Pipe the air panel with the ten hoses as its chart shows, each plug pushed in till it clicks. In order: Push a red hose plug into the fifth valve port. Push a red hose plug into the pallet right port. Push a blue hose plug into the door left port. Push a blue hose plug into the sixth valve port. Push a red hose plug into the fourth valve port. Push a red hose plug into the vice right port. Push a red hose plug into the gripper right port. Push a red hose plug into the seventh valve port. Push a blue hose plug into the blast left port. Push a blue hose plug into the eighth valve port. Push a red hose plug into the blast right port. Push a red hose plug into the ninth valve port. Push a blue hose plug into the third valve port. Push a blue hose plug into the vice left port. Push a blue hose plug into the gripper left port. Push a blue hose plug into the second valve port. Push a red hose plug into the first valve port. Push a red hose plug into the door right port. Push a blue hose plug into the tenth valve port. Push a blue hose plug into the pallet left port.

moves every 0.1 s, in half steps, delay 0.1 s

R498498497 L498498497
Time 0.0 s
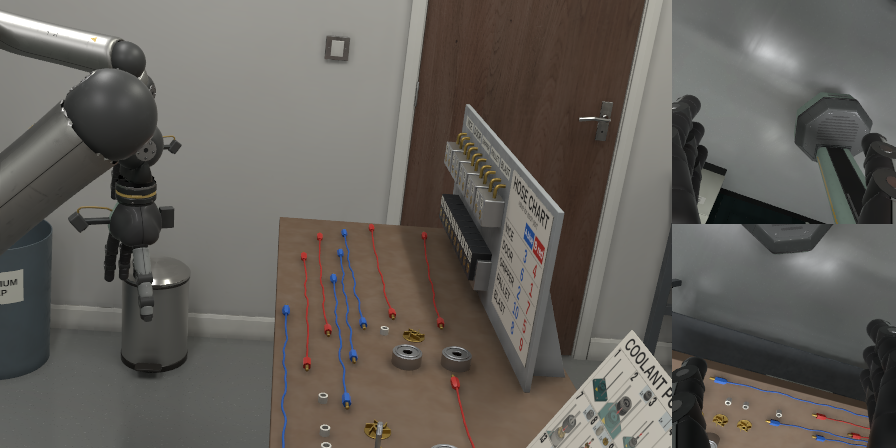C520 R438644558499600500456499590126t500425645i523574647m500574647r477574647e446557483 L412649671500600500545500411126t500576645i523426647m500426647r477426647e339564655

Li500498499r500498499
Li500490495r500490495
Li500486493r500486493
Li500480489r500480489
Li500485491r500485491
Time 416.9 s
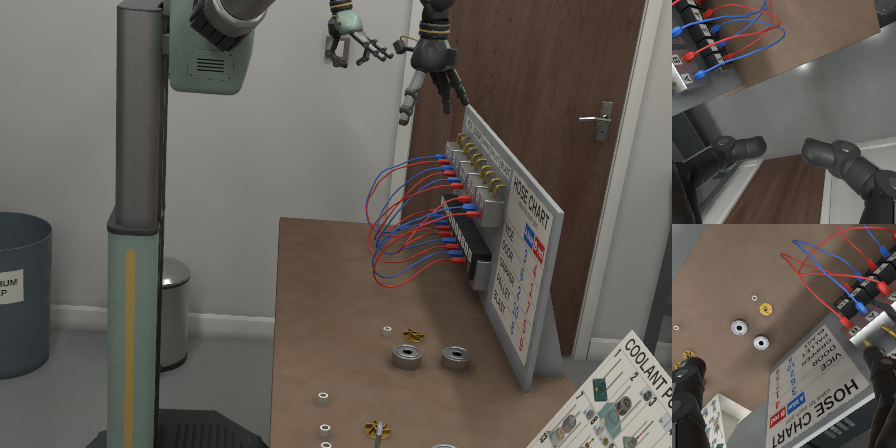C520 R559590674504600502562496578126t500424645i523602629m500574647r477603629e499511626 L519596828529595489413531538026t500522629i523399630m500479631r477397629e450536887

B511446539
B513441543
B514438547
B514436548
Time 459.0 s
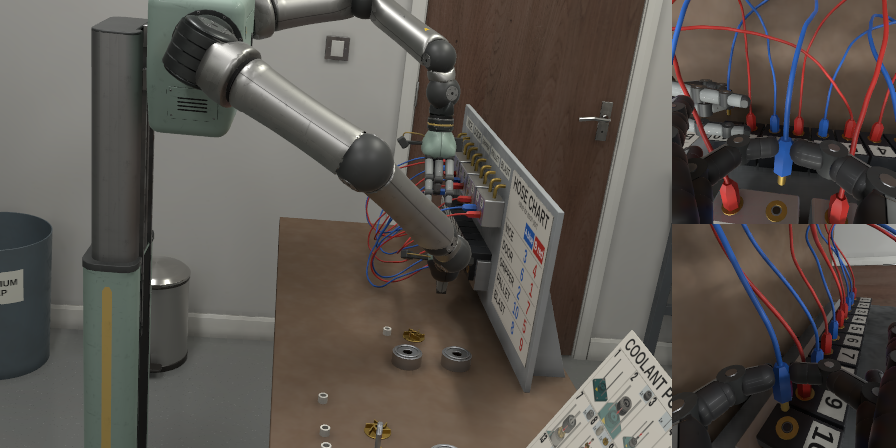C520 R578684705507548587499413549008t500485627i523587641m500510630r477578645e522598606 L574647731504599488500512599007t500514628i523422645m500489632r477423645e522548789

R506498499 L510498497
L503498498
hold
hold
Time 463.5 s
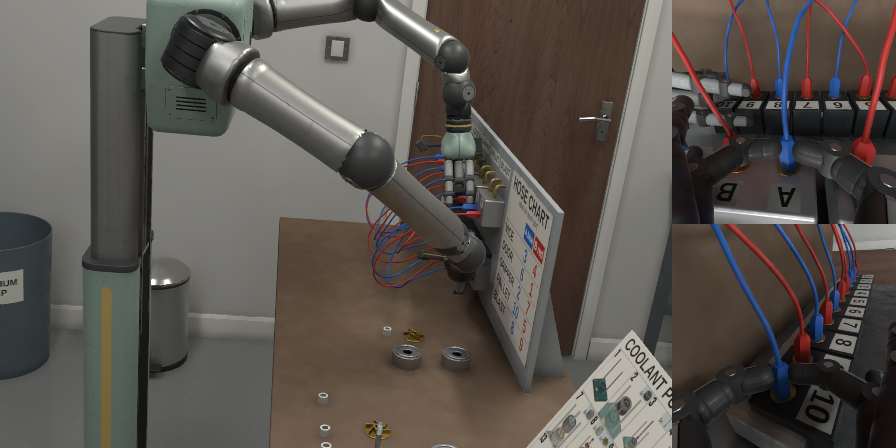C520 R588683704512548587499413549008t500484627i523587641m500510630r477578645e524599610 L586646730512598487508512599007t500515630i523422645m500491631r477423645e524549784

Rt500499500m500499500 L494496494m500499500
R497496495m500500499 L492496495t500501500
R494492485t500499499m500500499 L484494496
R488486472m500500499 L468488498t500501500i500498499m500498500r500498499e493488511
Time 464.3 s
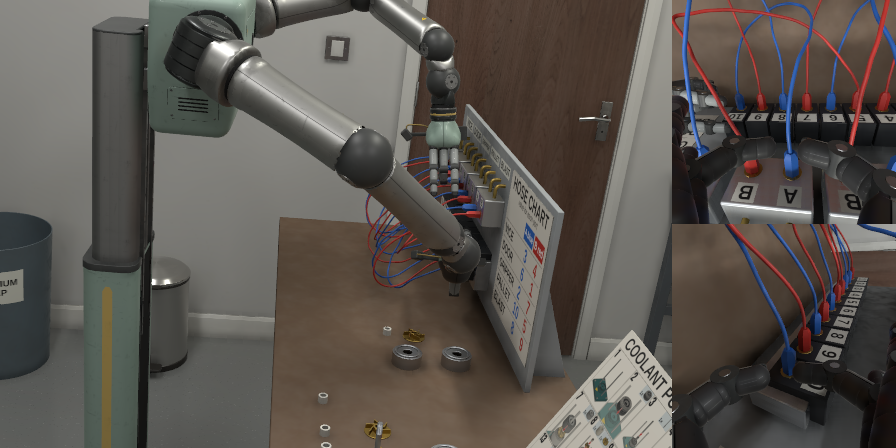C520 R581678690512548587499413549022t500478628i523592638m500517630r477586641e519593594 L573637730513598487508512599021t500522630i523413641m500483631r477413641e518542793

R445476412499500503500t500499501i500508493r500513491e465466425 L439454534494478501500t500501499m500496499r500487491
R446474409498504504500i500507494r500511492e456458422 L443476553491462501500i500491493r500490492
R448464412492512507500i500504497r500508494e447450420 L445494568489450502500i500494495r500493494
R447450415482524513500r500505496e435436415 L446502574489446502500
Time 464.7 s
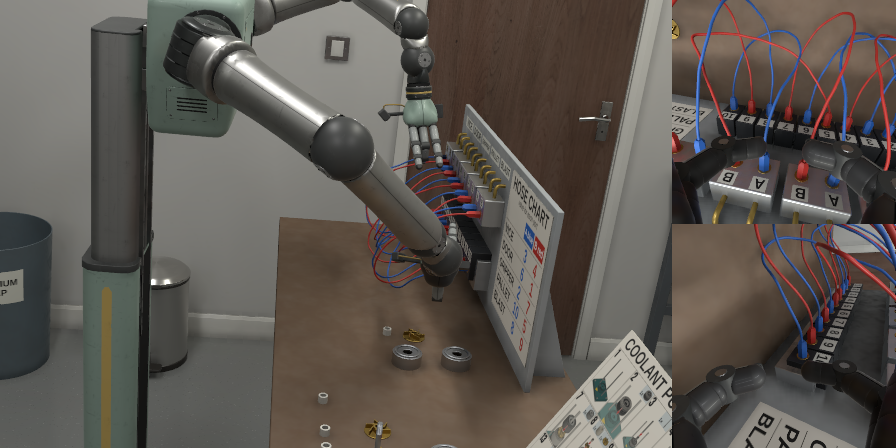C520 R570673669515551584504414551026t500477628i523599632m500521631r477600631e508583575 L560632741516598485481518597026t500523629i523400631m500479630r477400631e506541809

R449438419475534517500i500503497e426426419 L447502571489446502500i500498498
R450434416473538521500 L447502571488444503500
R450430416471542522500i500502498 L447502571488444500500i500499499
R453428417469544523500 L447504571488444500500i500497497
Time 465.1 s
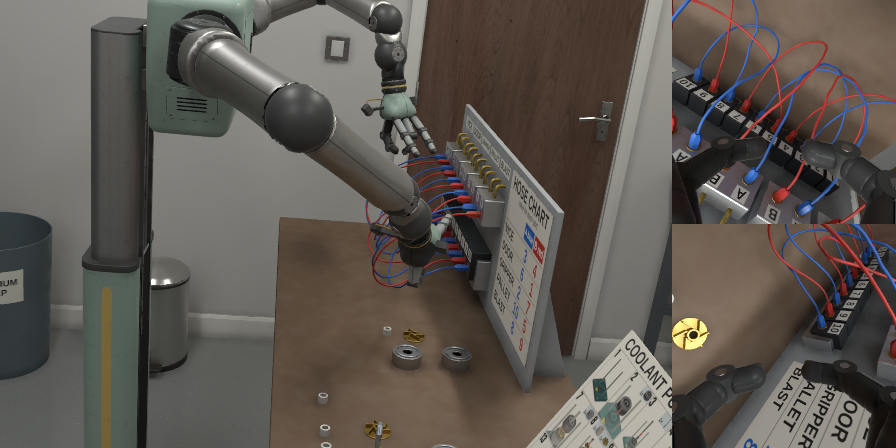C520 R559659650529570566533428562026t500477629i523602630m500521631r477602629e489568558 L549632757523596484443526578026t500523629i523400631m500479630r477398629e489547825

R454430418468542524500 L451504566489446502500i500497497
R455432417468542524500 L455504564489450502500
R457434416469542523500 L465504551493460500500i500497497
R459434415469542523500 L476502530496476500500
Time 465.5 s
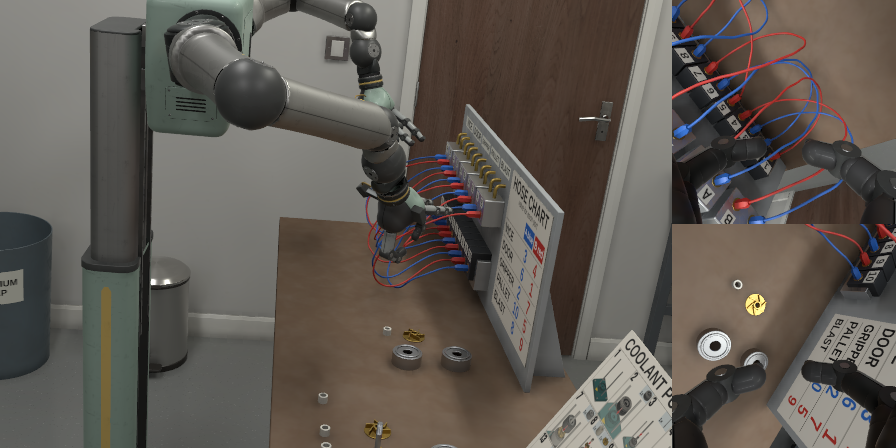C520 R549644632532587538563450560026t500477629i523602629m500521631r477602629e475561552 L540633770528595486419531550026t500523629i523400631m500479630r477398629e472555834

R465440425470538520500e501464502 L488500514498488501500
R474454441477530516500 L496500505
R485472463486518511500 L498500501
R492488484492508507500
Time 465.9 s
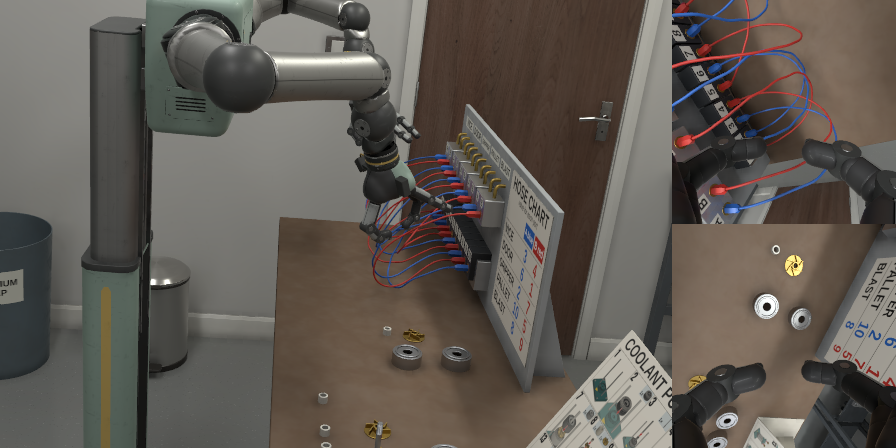C520 R543634618528594517580467550026t500477629i523602629m500521631r477602629e474557552 L538634772528595487416531545026t500523629i523400631m500479630r477398629e469556835

hold
hold
hold
hold
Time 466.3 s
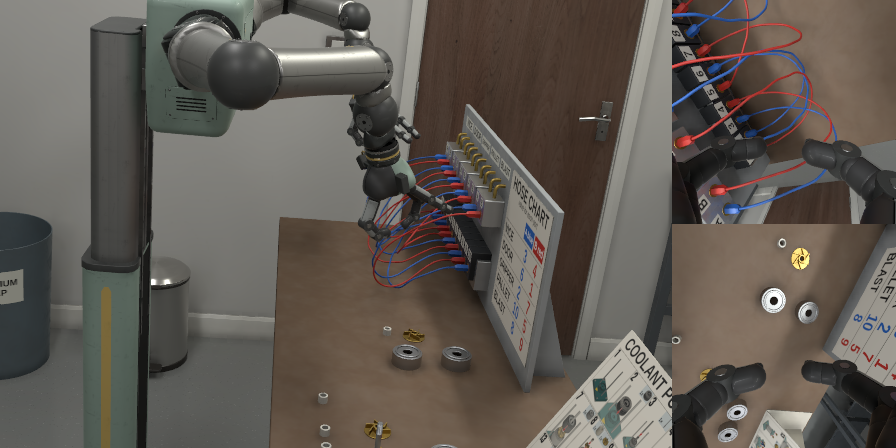C520 R543634618527595515581469550026t500477629i523602629m500521631r477602629e475556552 L538634772528595487416531545026t500523629i523400631m500479630r477398629e469556835

hold
hold
R497498499
hold
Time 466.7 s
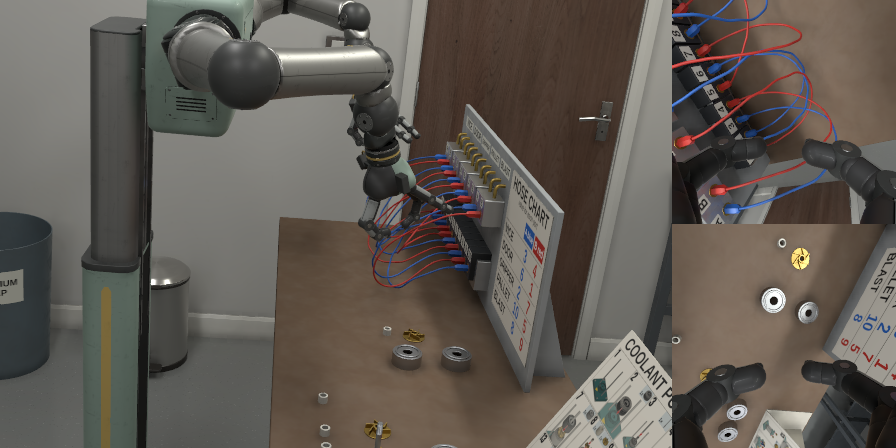C520 R543634618527595515581469550026t500477629i523602629m500521631r477602629e475556552 L538634772528595487416531545026t500523629i523400631m500479630r477398629e469556835

hold
hold
hold
hold
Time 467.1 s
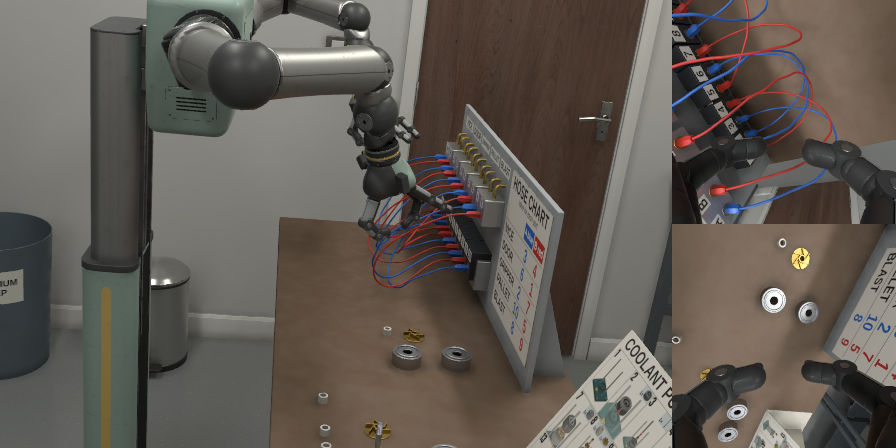C520 R543634618527595515581469550026t500477629i523602629m500521631r477602629e475556552 L538634772528595487416531545026t500523629i523400631m500479630r477398629e469556835

done
